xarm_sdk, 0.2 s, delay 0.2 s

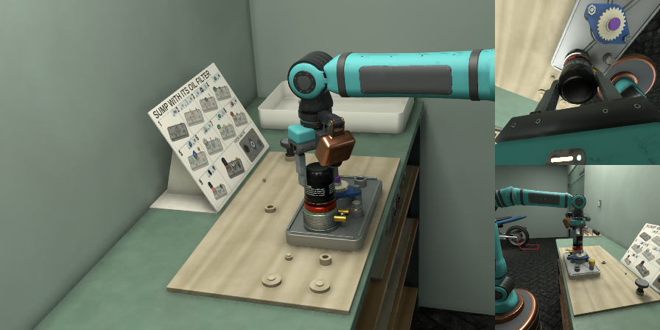R 598 -142 163, 0 0 -100, -80 -60 0, 66. Camera 385 1150 788, 25 -88 -41, -97 -23 -10
arm.set_servo_cartesian([597.5, -141.8, 163.4, -179.9, -0.2, -52.8])
arm.set_gripper_position(510)

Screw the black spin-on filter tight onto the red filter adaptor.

arm.set_servo_cartesian([597.9, -141.6, 161.4, -180.1, 0.4, -112.9])
arm.set_gripper_position(432)
